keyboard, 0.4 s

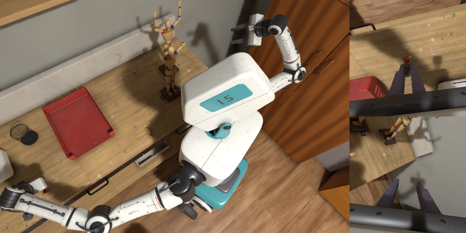R 317 726 851, -42 71 57, 3 -61 79, 50. L -580 979 152, -20 94 29, -84 -1 -55, 15. Base. Camera 1040, 2 88 47, 100 -2 0

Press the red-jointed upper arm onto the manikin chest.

L> d46 r40 s2 x15
